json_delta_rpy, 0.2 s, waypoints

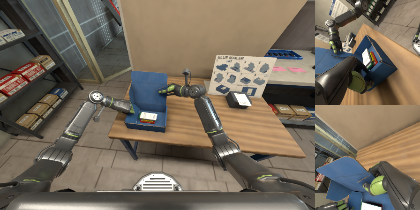R 578 -18 184, 2 93 -38, 93 -16 -34, 4, tips 15 37 124, 23 54 125, 4 57 124, -13 59 121, -27 64 109. L 496 179 66, 29 -17 -94, 13 98 -14, 11, tips 17 -30 124, 15 -67 124, 6 -44 66, -10 -42 59, -22 -40 54. Base. Head 0 50. Camera 100 1 624, 64 0 -77, 0 -100 0

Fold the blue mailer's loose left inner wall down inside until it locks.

{"right": {"position": {"x": -0.1, "y": 0.5, "z": -1.1}, "rotation": {"roll": 0.0, "pitch": 0.3, "yaw": -0.1}, "grip": 0.00, "thumb": {"thumb_x": 5.0, "thumb_y": 32.9, "thumb_z": -17.0}, "index": {"index_x": -2.6, "index_y": -14.7, "index_z": -6.8}, "middle": {"middle_x": 0.4, "middle_y": -12.0, "middle_z": -6.2}, "ring": {"ring_x": 0.8, "ring_y": -4.0, "ring_z": -1.2}, "little": {"little_x": 0.1, "little_y": -0.1, "little_z": 0.0}}, "left": {"position": {"x": 0.2, "y": -0.3, "z": 0.1}, "grip": 0.00, "thumb": {"thumb_x": 1.0, "thumb_y": -17.0, "thumb_z": -6.0}, "index": {"index_x": 2.0, "index_y": 14.0, "index_z": -4.0}, "middle": {"middle_x": 0.0, "middle_y": 0.2, "middle_z": -1.6}, "ring": {"ring_x": 0.0, "ring_y": -0.1, "ring_z": -1.8}, "little": {"little_x": 0.0, "little_y": -1.0, "little_z": -2.0}}}
